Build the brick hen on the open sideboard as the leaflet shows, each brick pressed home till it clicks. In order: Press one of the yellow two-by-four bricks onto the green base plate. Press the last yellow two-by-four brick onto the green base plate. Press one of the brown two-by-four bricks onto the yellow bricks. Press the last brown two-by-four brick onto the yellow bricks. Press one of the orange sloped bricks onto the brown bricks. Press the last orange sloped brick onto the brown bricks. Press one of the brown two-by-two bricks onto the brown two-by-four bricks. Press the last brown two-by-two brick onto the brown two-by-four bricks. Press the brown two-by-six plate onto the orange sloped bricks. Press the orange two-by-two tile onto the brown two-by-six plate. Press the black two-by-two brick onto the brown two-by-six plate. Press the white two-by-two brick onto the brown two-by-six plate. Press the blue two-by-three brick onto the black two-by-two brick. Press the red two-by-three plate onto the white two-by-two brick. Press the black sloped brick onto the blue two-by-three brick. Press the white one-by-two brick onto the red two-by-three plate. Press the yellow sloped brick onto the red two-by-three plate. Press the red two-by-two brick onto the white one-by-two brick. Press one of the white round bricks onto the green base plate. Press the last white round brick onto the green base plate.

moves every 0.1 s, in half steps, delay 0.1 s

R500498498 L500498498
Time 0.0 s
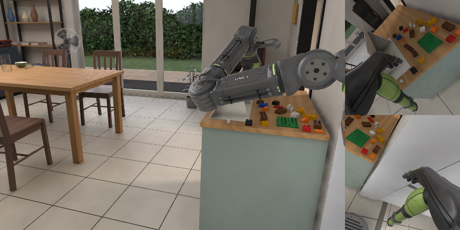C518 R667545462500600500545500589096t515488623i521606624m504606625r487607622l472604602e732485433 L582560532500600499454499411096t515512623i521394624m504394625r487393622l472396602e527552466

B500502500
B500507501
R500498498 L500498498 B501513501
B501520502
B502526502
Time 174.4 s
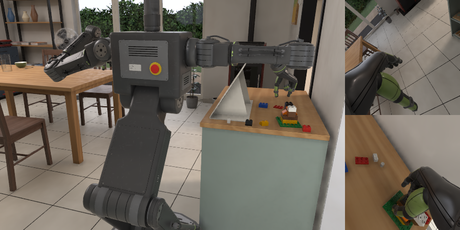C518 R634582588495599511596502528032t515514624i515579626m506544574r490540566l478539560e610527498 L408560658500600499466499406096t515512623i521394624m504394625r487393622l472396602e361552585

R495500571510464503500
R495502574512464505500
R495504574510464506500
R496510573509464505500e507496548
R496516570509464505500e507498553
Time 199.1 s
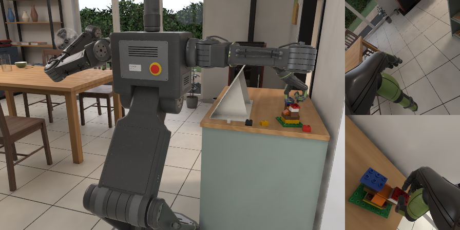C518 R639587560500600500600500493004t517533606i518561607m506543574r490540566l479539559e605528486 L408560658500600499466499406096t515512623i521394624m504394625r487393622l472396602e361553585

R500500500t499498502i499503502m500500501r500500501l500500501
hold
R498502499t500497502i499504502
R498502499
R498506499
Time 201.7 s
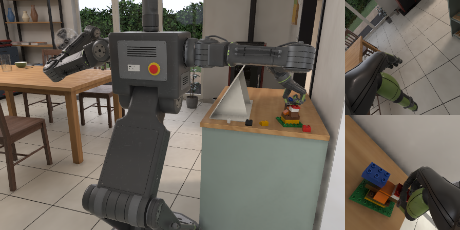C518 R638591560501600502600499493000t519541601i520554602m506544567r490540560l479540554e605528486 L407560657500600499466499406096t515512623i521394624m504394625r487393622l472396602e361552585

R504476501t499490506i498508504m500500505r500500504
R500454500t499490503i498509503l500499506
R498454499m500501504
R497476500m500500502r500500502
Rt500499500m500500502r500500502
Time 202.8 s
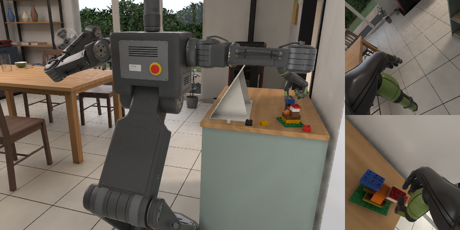C518 R639583560500600501600500493009t517530607i518565608m507544574r491540566l479539560e605528485 L408560658500600499466499406096t515512623i521394624m504394625r487393622l472396602e361553585

Rt502471518i498531517
Rt500467513i499535509
Rt500472504
Rt497485499i501511498
Rt497492498
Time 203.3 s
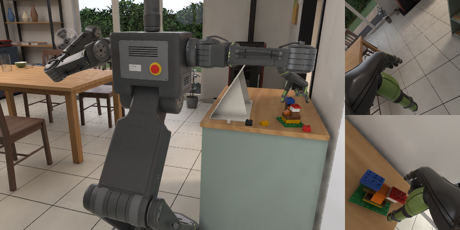C518 R639583560500600501600500493066t518492624i515604624m507544574r491540566l479539560e605528485 L408560658500600499466499406096t515512623i521394624m504394625r487393622l472396602e361553585

hold
R497498500500496500500t499506501i500495502
R490492499500484500500t499512501i499489501
R480484499500470500500t500513501i500489501
R476482501500464500500t500512500i500488500
R475480502500462500500t500511500i500488500
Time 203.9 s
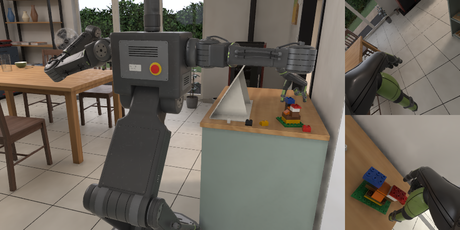C518 R637581560500600500600500505055t515499625i515595625m507544574r491540566l479539560e603528482 L408560658500600499466499406096t515512623i521394624m504394625r487393622l472396602e361553585

R475482502502462501500t500512500i500487500
R475482502502462501500t500506500i500495500e479510469
R475482502500462500500t501519498i501483499m500500498r499501498l500501498
R475484502500462500500t500503500i500497500m500500501r499500500l501500500
R474486499502462501500i500497500m500500501l501500500
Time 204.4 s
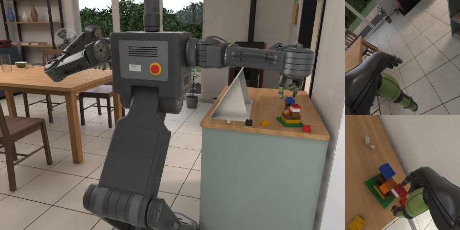C518 R630577561500600500592500539033t515514624i515580625m507544574r490540566l479539559e598529474 L407560658500600499466499406096t515512623i521394624m504394625r487393622l472396602e361553585

R473486501502462501500i499505500r500500501l500500501
R473488501500464500500
R472490502500464500500
R472490502500462500500e486508486
R472492502500462500500e486510483
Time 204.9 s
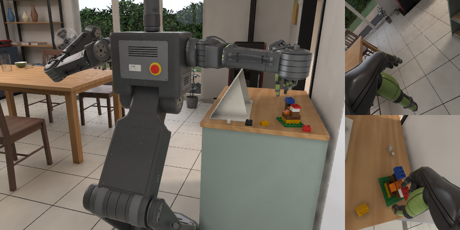C518 R622573561500600500572500569031t515515625i515579625m507544575r490540566l478539560e593529468 L407560657500600499466499406096t515512623i521394624m504394625r487393622l472396602e361553585

R470496501502462501500e488504490
R470498501500464503500e491502492
R470498501499464502500e494506495
R472498502500462500500
R472502502502462501500
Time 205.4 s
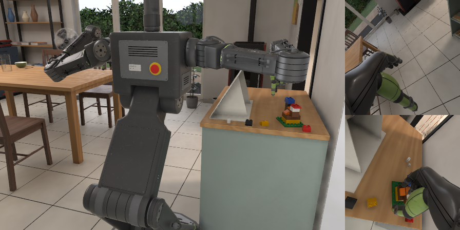C518 R614572561500600500544500590032t515515625i515579625m507544575r490540566l478539560e591531465 L407560657500600499466499406096t515512623i521394624m504394625r487393622l472396602e361552585

R472504502502462501500
R472506502500462500500
R473510501500462500500
R473512501500462500500
R475514502500464500500
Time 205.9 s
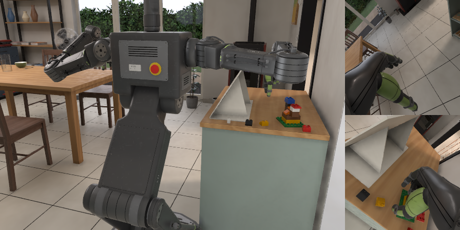C518 R606574561500600500509500600032t515515625i515579625m507544575r490540566l478539560e590531464 L407560657500600499466499406096t515512623i521394624m504394625r487393622l472396602e361553585

R477516502500464500500e506510508
R477520502500462500500
R480520502502462501500
R482522500502462501500
R483522501500462500500
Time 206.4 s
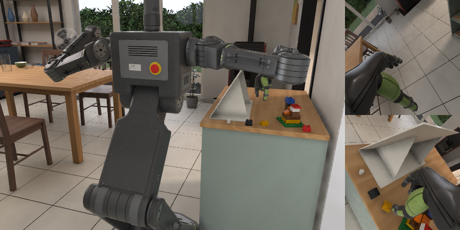C518 R600579561500600500474500597032t515515625i515579625m507544575r490540566l478539560e592532466 L407560658500600499466499406096t515512623i521394624m504394625r487393622l472396602e361552585

R483524501500464500500
R485524503500464500500
R483524501500462500500
R483524501500462500500
R486524501500464500500
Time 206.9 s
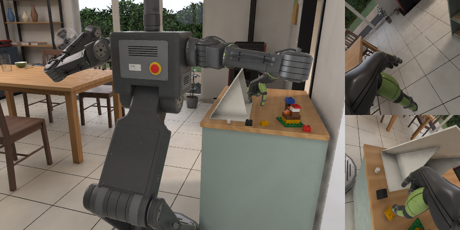C518 R595586562500600500442500581032t515515625i515579625m507544575r490540566l478539560e596532471 L407560658500600499466499406096t515512623i521394624m504394625r487393622l472396602e361552585

R486524501500462500500
R484524500500462500500e520500530
R484524500500464500500e518502528
R486524501500464500500
R489524501500462500500
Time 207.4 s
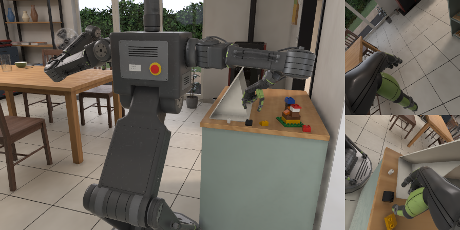C518 R591593562500600500417500556032t515515625i515579625m507544575r490540566l478539560e602531479 L407560658500600499466499406096t515512623i521394624m504394625r487393622l472396602e361553585

R492524501500466500500
R496516499500480500500
hold
R500498500
R500498500500500500500
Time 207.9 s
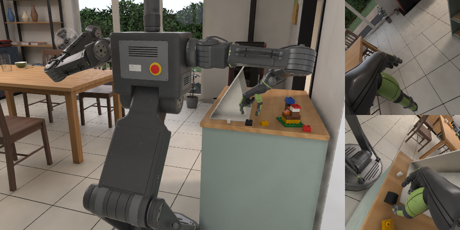C518 R589598562500600500406500535032t515515625i515579625m507544575r490540566l478539560e605530486 L408560658500600499466499406096t515512623i521394624m504394625r487393622l472396602e361553585

R500502500
R502524504500498500500
R503544505500496500500
R503548503500496500500
R503538500
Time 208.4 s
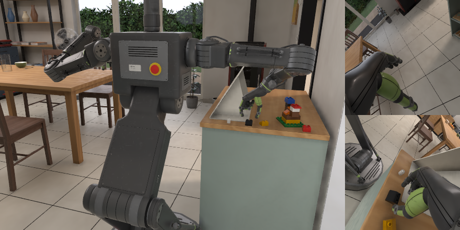C518 R589603562500600500406500534032t515515625i515579625m507544575r490540566l478539560e607529488 L407560658500600499466499406096t515512623i521394624m504394625r487393622l472396602e361553585

R501522498
hold
hold
hold
Rt499514500i500488500
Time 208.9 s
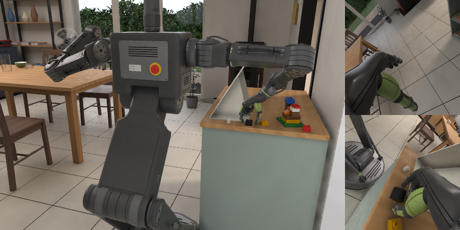C518 R590608562500600500406500533032t515515625i515579625m507544575r490540566l478539560e608529491 L407560658500600499466499406096t515512623i521394624m504394625r487393622l472396602e361553585

hold
Rt500513500i501488500
Rt501502500i501498500
Rt501508498i501491498m500500498r500500498l501500499
Rt502516495i502484495m500500497r500500497l501500497
